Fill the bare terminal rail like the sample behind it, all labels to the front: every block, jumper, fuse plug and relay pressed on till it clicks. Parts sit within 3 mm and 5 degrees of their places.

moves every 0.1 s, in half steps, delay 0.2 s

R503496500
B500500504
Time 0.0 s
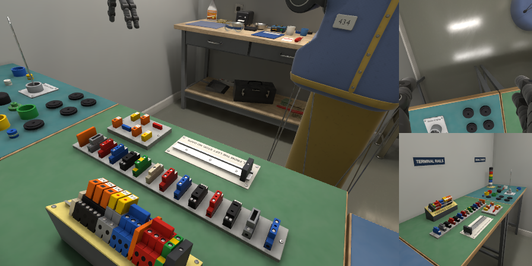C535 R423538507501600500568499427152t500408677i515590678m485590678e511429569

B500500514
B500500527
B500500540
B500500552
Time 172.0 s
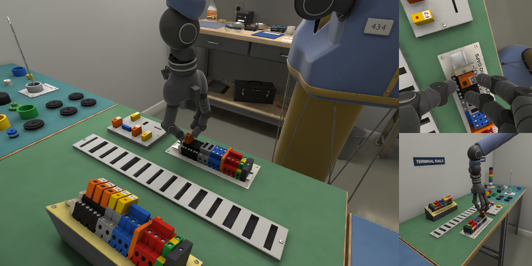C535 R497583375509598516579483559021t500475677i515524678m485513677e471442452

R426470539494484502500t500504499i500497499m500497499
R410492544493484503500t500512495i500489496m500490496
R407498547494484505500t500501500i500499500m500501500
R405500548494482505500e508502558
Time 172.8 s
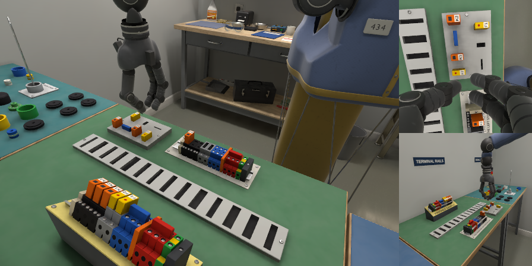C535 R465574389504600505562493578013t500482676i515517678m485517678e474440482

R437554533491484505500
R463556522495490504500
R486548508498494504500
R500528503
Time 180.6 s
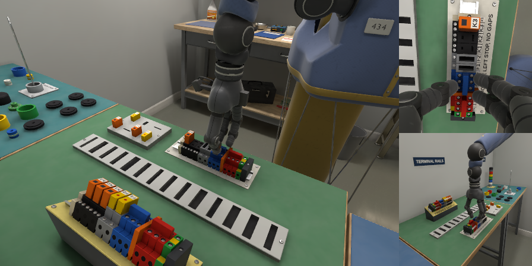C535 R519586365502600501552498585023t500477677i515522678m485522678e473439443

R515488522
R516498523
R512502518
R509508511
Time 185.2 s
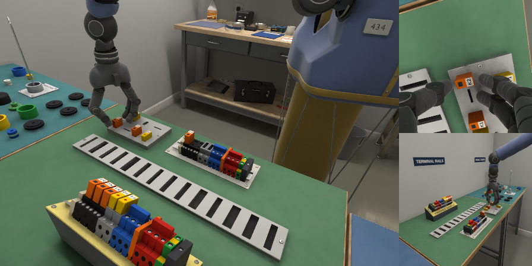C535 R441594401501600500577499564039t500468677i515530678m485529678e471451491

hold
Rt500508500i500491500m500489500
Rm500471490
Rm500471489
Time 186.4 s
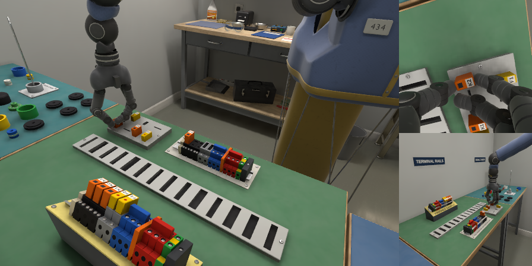C535 R442595401501600500577499564009t500475676i515521678m485493664e470451491

hold
R501492502
R501488502
R503484500
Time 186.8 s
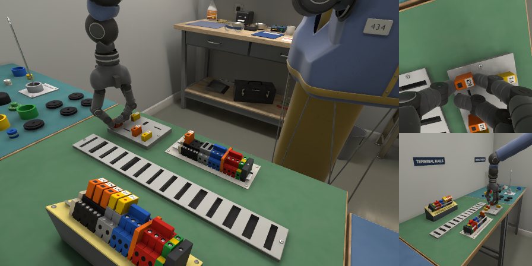C535 R442595401501600500577499564009t500475677i515521678m485493664e470451491

R504482502
hold
hold
R501496502
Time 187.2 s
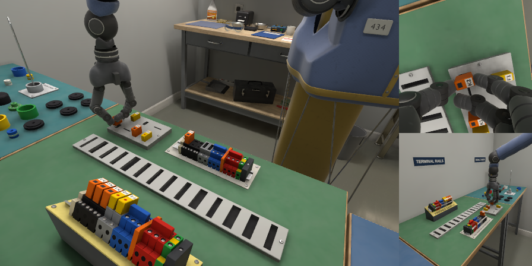C535 R442592401501600500577500564009t500475677i515521678m485493664e471450491

hold
hold
hold
R503478500t500501500i500499500m500518514
R504458499503500500500
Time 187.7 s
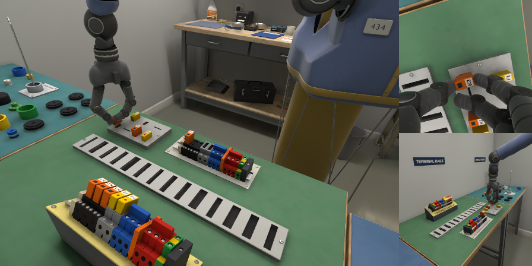C535 R441592401501600500577499564009t500475677i515521678m485493664e471449491

R512432496504500499500m500515512
R524420491506502498500m500502503
R545420479t500509497i500493498m500497499e513466487
R566438470503502497500t500526489i500480492m500484492e508476481
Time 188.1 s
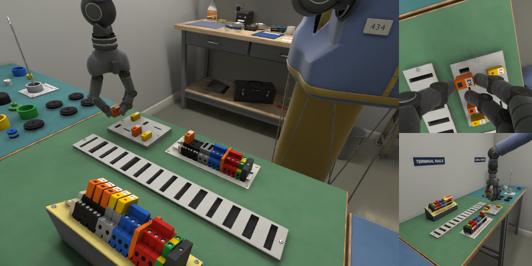C535 R443582400501600502577498563019t500474677i515522679m485510678e473445491

R580464462505502496500t500540479i500468485m500474485
R587486458t500541476i500462481m500474484
R591498457505500496500t500536479i500456479m500483490
R594498458505500496500t500533480i500454477m500487492
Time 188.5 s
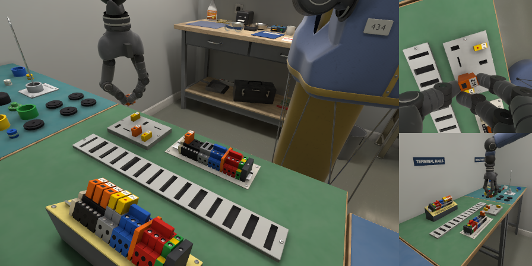C535 R457571393502600505578495562004t500483674i515526680m485493670e475439488

R594496458505502496500t500533481
R593496456503502497500
R593498456503502497500
R593498456503502497500
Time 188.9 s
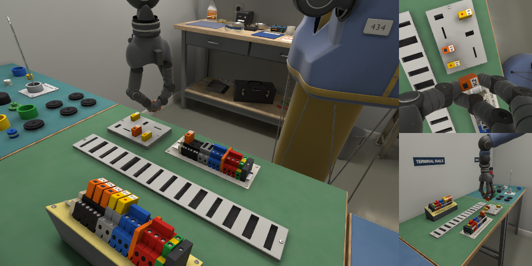C535 R477571384504600509579492561003t500484674i515526680m485492669e473441479

R593496456505502496500
R588502460
R563532470502500496500
R533562484502502496500
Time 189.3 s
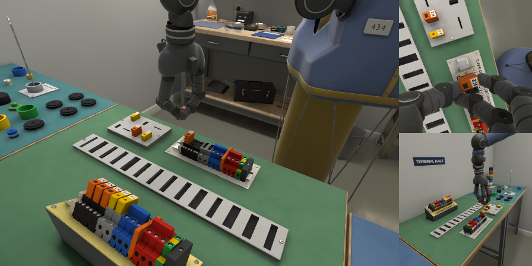C535 R496571375504599512579489560003t500484674i515526680m485492669e473438464

R513566494502502496500i500453476
R504552499
R500524500
hold
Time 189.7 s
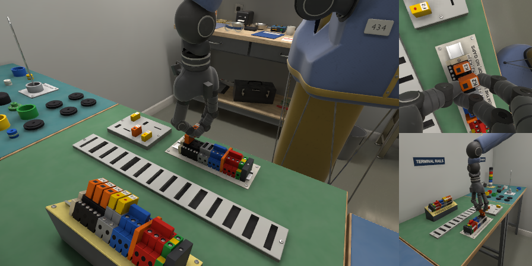C535 R503583372506599515580486559003t500484674i515526680m485492669e472440450

R504496502t500532482
hold
hold
hold
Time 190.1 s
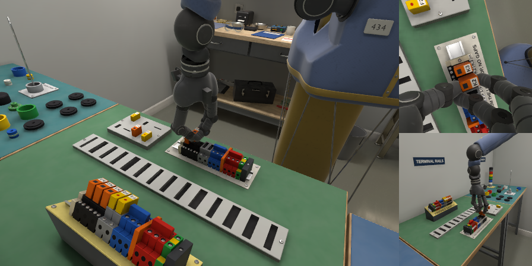C535 R503585372506599514580486559003t500484674i515526680m485492669e471442449

hold
hold
R498500501502502499500
R496504501505502496500t500532483i500452475
R498504501503502497500
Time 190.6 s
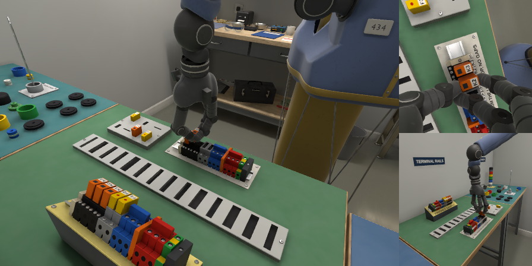C535 R503585372507599514580486559003t500484674i515526680m485492669e471442449

R503504500
R504504502
R501504502
R501506502
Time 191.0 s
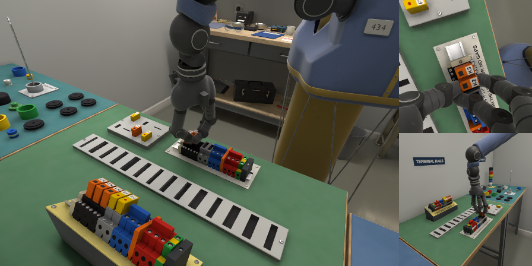C535 R502587372508598516580484558003t500484674i515526680m485492669e471443448

R501510502
R501514502
R500518503502500499500
R500522503
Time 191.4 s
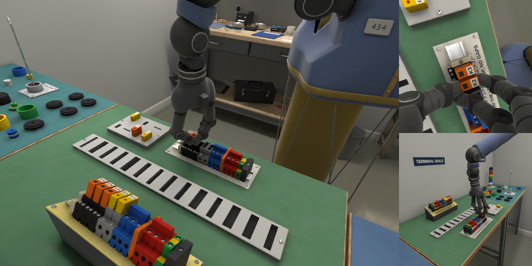C535 R502588372508598516580484558003t500484674i515526679m485492669e471443447

R500524503502500499500t500536478i500458481
R501518502
hold
R503508503
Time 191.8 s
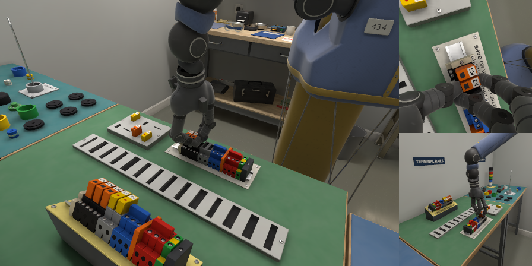C535 R502590372509598518580483557002t500485673i515528679m485492669e471444445

R503498503
R503498503
hold
R504498502
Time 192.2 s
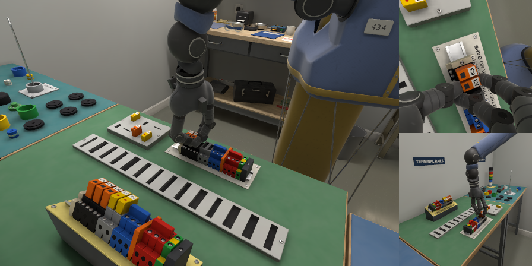C535 R502590372509598518580482557002t500486673i515528680m485492669e471443444

hold
Rt500514492i500482494m500503496
Rt500484500i500509500
Rt500477499i500512500
Rt500476499i500514500
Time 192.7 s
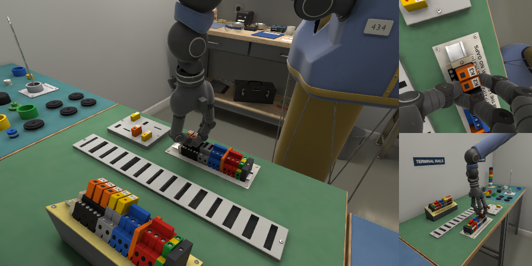C535 R502589372509598517580482557003t500485673i515529680m485494668e471444445

Rt500493501i500506500
Rt500505503i500497499
Rt500509504i500493499
hold
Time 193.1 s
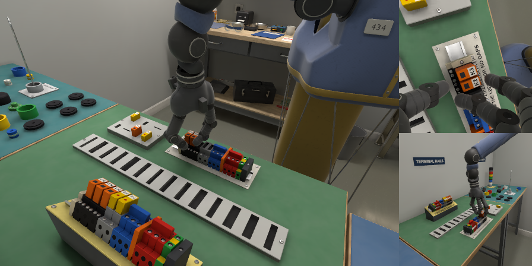C535 R502590372509598517580482557030t500465673i515540680m485495665e471444445

Ri500496499
Rt500501501
hold
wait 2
R501472502t500497500i500497500m500528511
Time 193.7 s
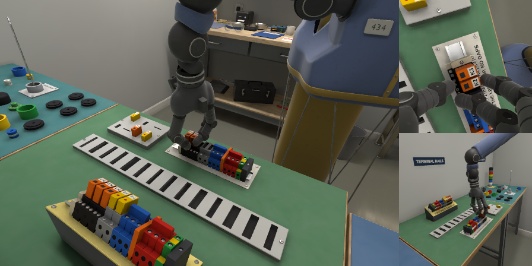C535 R502590372509598517580483557019t500472676i515533678m485495665e471444445

R500446503498500501500t500488500i500505500m500542513
R495422507496498501500t500486500i500508500m500542511e498494555
R486412511494498502500e497498569
R461432521494498505500
